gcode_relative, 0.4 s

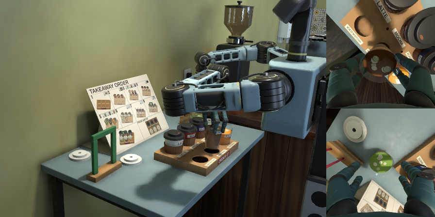R 523 -241 146, 0 0 -100, -74 67 0, 87, tips 19 -52 131, 19 51 131, -19 51 131, -19 -52 131. L 330 6 141, 0 0 -100, 80 -60 0, 62, tips 19 38 131, 19 -40 131, -19 -40 131, -19 37 131. Base. Camera -186 1204 612, 51 -81 -30, -84 -55 4

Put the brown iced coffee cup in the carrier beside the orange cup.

T1 G91 G1 X0.0 Y0.3 Z0.1 A0.0 B0.0 C0.0 S87.4
T2 G91 G1 X0.1 Y-0.8 Z-1.5 A0.0 B0.0 C0.0 S46.9
